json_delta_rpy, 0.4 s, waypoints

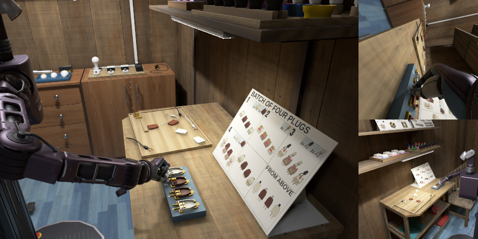R 481 -367 41, 65 -5 -76, 28 94 18, 0, tips 12 34 105, 14 44 106, 6 37 59, -9 34 52, -18 33 48. Base. Camera 270 -1044 587, 33 85 -42, 93 -37 -2

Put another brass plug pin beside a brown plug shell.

{"arm": {"position": {"x": -0.8, "y": 0.8, "z": -3.9}, "thumb": {"thumb_x": 1.0, "thumb_y": 6.2, "thumb_z": -1.8}, "index": {"index_x": 0.5, "index_y": -3.0, "index_z": -1.5}, "middle": {"middle_x": 0.0, "middle_y": 0.0, "middle_z": -0.1}, "ring": {"ring_x": -0.3, "ring_y": 0.1, "ring_z": 0.7}, "little": {"little_x": 0.2, "little_y": 0.0, "little_z": 0.0}}, "base": {"forward": -0.1, "left": -0.1, "turn_left": 0.0}}
